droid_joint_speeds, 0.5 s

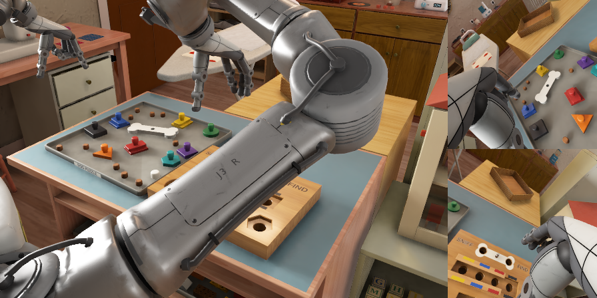R joints 110 43 -63 94 -100 97 -107, 562 19 292, 0 0 -100, 100 0 0, 104, tips 9 -10 133, 25 112 135, 7 113 135, -11 113 131. L joints 5 87 37 126 90 -96 36, 458 495 254, 0 0 -100, -100 0 0, 73, tips 9 10 133, 17 -111 135, 6 -47 82, -11 -43 72. Torso joints 543. Camera 33 -536 611, 61 61 -50, 71 -70 1

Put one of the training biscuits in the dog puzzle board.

[0.00, 0.00, 0.00, 0.00, 0.00, 0.00, 0.00, 0.00, 0.000, 0.000, 0.000, 0.000, 0.000, 0.000, 0.000, 0.000, 0.000, 0.000, 0.000, 0.000, 0.17, -0.01, -0.18, -0.04, 0.00, 0.03, 0.00, 0.30, 0.000, 0.000, 0.000, 0.000, 0.000, 0.000, 0.000, 0.000, 0.000, 0.000, 0.000, 0.000, 0.002]
